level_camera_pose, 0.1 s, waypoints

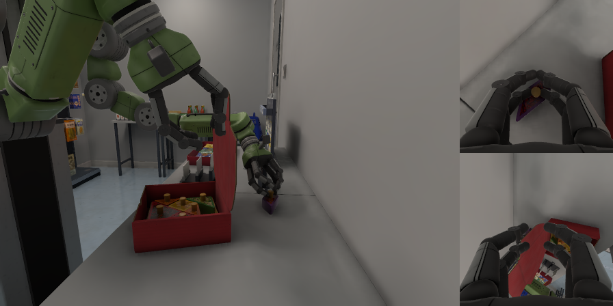R -39 54 384, 44 85 29, -85 50 -17, 24, tips 18 -20 146, 18 20 147, -18 20 147, -18 -20 146. L 126 263 682, 35 65 -67, -89 0 -46, 0, tips 18 6 146, 18 -6 146, -18 -14 146, -18 14 146. Base. Camera 1083, 0 23 97, 100 -1 0
R490514346544585529415550483024t500500500i500500500m500500500r500500500 L531566421535565433411500454000t500500500i500500500m500500500r500500500 B500500500

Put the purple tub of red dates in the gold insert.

Ri500500499m500500501 L531564420534566433411500454000t500498499i500504499m500503499r500497499
